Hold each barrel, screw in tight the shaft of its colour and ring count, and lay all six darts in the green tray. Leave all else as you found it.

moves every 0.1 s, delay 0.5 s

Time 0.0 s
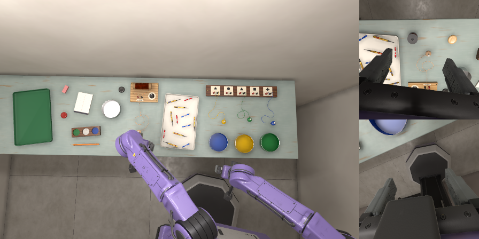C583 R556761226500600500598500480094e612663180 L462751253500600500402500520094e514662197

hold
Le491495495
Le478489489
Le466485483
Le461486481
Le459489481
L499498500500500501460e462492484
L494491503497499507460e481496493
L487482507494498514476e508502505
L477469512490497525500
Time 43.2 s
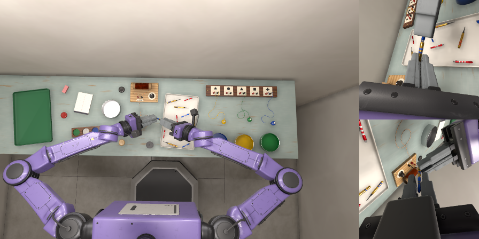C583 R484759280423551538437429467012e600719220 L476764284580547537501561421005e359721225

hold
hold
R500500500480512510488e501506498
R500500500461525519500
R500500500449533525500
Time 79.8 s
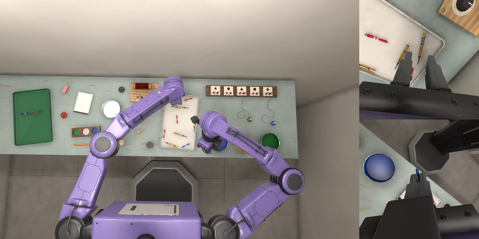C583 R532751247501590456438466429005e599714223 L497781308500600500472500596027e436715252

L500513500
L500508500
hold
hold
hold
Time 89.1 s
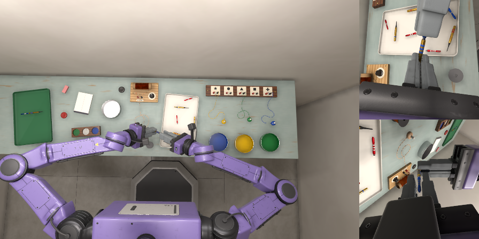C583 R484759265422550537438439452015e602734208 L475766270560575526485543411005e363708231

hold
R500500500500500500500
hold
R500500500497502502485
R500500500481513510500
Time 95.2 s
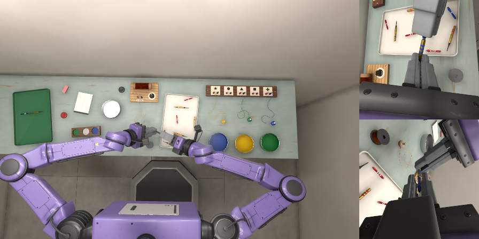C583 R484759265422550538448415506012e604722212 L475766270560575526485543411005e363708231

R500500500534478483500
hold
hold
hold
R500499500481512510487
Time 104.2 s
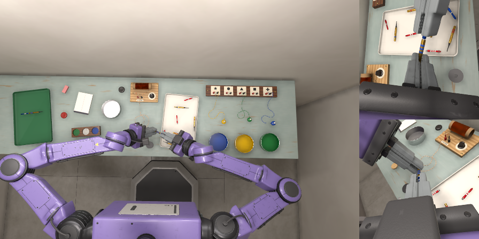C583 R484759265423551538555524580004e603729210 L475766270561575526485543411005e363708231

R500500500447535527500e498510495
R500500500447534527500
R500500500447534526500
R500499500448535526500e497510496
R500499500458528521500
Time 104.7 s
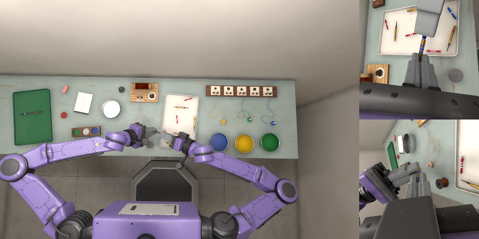C583 R484759265423551537553585493004e602734208 L475766270560575526485543411005e363707231

R500500500477516512500
hold
R500500500499501501500
hold
hold
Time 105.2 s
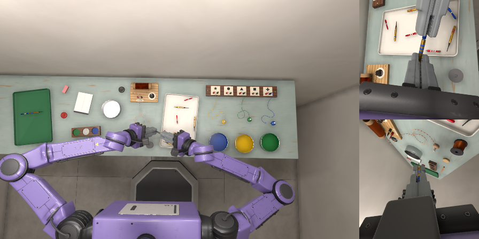C583 R484759265422551537492550414004e601738206 L475766270560575526485543411005e363707231

R500500500519487490510
R500500500538475480508e502494503
R501500500551467475500
R500500499552466474500
R500499500553465474500e503491504
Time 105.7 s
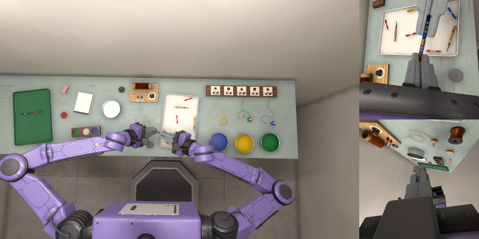C583 R484759265422550537481538409004e601739206 L475766270560575526485543411005e363708231

R500499500553465473500
R500500500553465473500
R500500500552466473500
R500500500552466474500e501493503
R500500500552465474500
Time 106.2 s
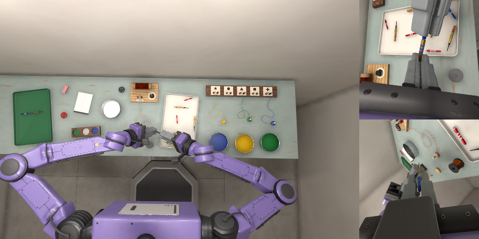C583 R484759265422550538532583455012e602736207 L475766270560575526485543411005e363707231

R500500499552465473500
R500500500553465473500
R500500500553466474500e502493502
R501500500553466474500
R501499500552466474500
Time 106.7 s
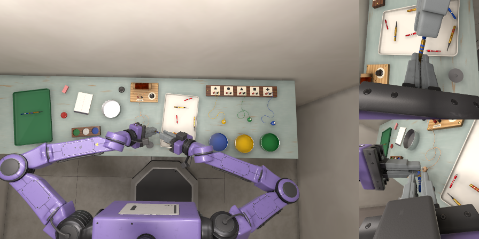C583 R484759265423551538563564544012e603732209 L475766270560575526485543411005e363708231

R500499500552465473500
R500500500553465473500e500493503
R500500500553465474500
R500500500553466474500
R500500500553466474500
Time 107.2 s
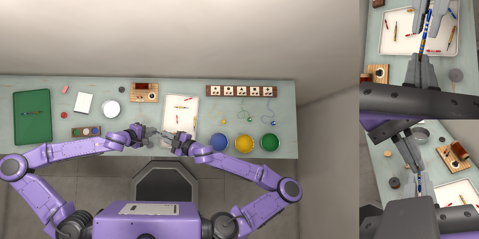C583 R484759265422550538523466591012e603728210 L475766270560575526485543411005e363708231

R500500500552466473500e501492503
R500500500552466473500
R500500500552465474500
R500500500553465474500
R500500500553465474500
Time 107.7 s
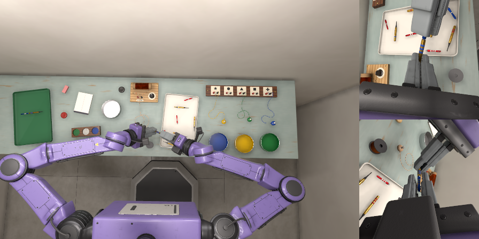C583 R484759265422550538457414526012e604723212 L475766270560575526485543411005e363708231

R500500499550468475500e499492503
R500499500533478483500
R500500500515490492500
R500500500
hold
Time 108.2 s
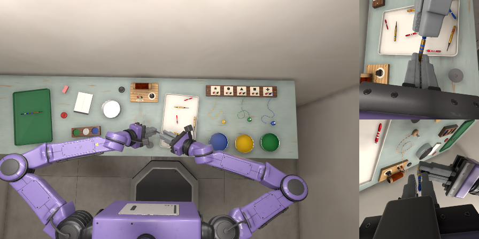C583 R484759265422550538440459431012e604719214 L475766270560575526485543411005e363707231

hold
R500499500481513510488
R500500500461525519500
R500500500449533526500
R500500500448534526500
R500500500448535526500e501513495
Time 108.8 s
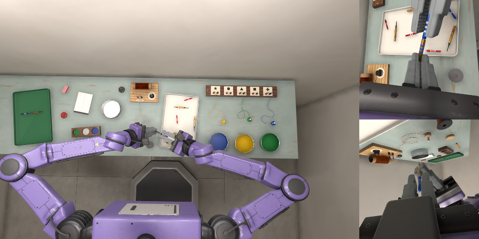C583 R484759265422550538457500410012e604716215 L475766270560575526485543411005e363707231

R500500500447535526500
R500500500447535527500
R500500500448534527500
R500500500448534526500e499511496
R500500500447534526500
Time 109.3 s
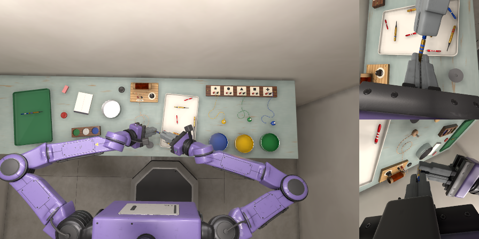C583 R484759265422550538437442448004e604719214 L475766270560575526485543411005e363707231

R500500500447535526500
R500500500447535526500
R500500500448535526500e499510497
R500500500448534527500
R500500500448534527500
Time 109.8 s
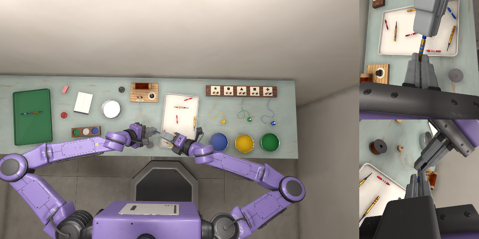C583 R484759265422550538469417546004e604724212 L475766270560575526485543411005e363707231

R500499500447534527500e498509496
R500499500447535526500
R500500500447535526500
R500500500448535526500
R500500500448534526500e498510496
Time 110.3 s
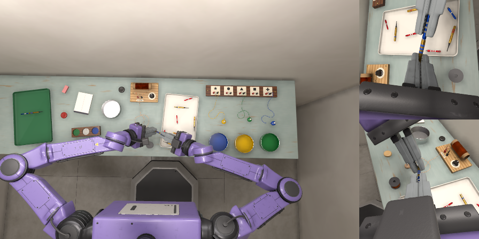C583 R484759265423551538536485592004e603728210 L475766270561575526485543411005e363708231

R500500500448534527500
R500500500447535527500
R500499500447535526500e498510495
R500500500447535526500
R500500500448535526500
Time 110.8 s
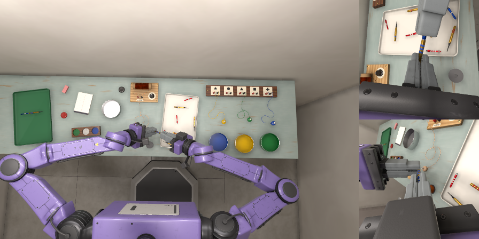C583 R484759265423551537563570534004e603732209 L475766270561575526485543411005e363708231

R500500500451533525500
R501500500467522517500
R501500500485510508500
hold
hold
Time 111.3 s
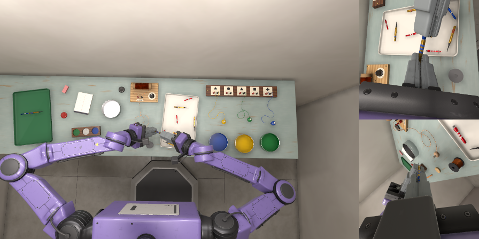C583 R484759265422551537519575437004e601737207 L475766270560575526485543411005e363707231

hold
R500500500519487490510e500500501
R500500500538475480508
R500500500551467474500
R500499500553466474500
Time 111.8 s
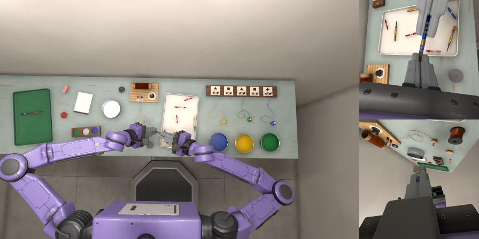C583 R484759265422550537481538409004e601739206 L475766270560575526485543411005e363707231

R500499500553465474500e503491503
R500499500552465474500
R500500499552465473500
R500500500553466473500
R500500500553465474500e502493503
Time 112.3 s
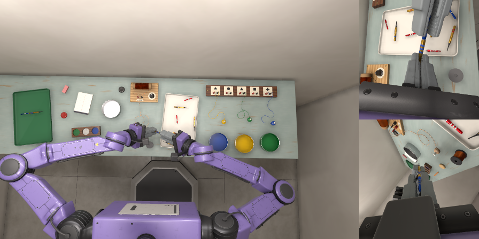C583 R484759265422551538520576438012e601737207 L475766270560575526485543411005e363707231

R500500500552465474500
R501501499552466473500
R500499500553466473500
R500500500553465474500e501491503
R500500500553465474500
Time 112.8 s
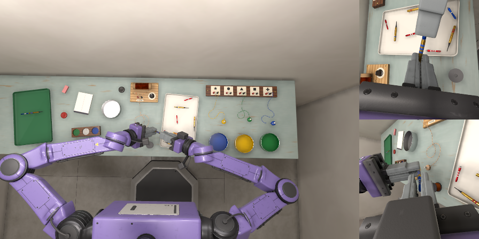C583 R484759265422551538563570535012e602732209 L475766270560575526485543411005e363707231

R501500500552466474500
R500499500553466473500e501493503
R500499500553466473500
R500500500553465473500
R500500500552465474500
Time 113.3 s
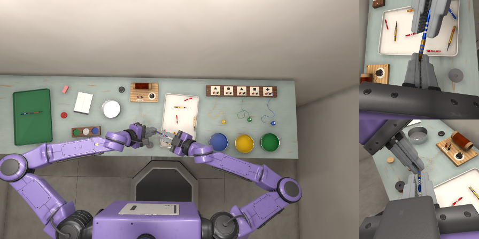C583 R484759265422551538535484593012e603728210 L475766270560575526485543411005e363708231

R500500500552466474500e500492503
R500500500552466474500
R500500500553466474500
R500500500553465473500
R500500500553465473500e501491503
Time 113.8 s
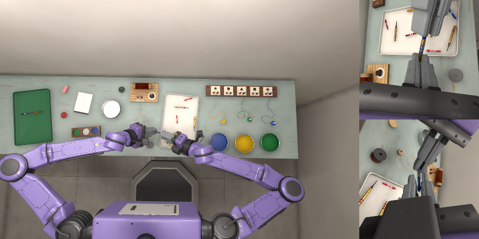C583 R484759265423551538467417545012e604724212 L475766270560575526485543411005e363708231

R500500500552465474500
R500500500549468476500
R500500500534478483500
hold
hold
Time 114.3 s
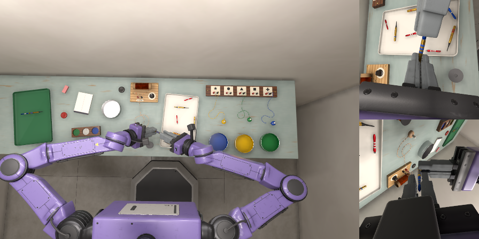C583 R484759265422550538437444446012e604720213 L475766270560575526485543411005e363707231

hold
R500500500480513510488
R500500500461525519500
R500500500450533525500e501513495
R500500500448534526500
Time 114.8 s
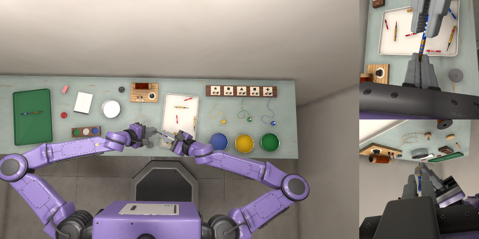C583 R484759265422550538457501410012e604716215 L475766270560575526485543411005e363708231

R500500500447535527500
R501499500447535527500
R500499500448535526500
R500500500448534526500e499511496
R500500500448534526500
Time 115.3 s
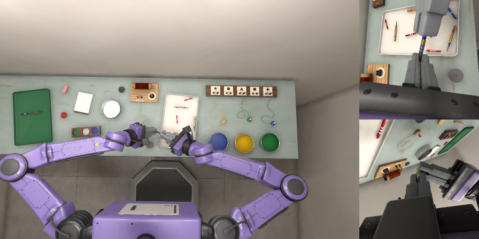C583 R484759265422550538438450439004e604718214 L475766270560575526485543411005e363707231

R500500500447535526500
R500500500447535526500
R500500500447535526500e499510497
R500499500448534527500
R500499500448535527500
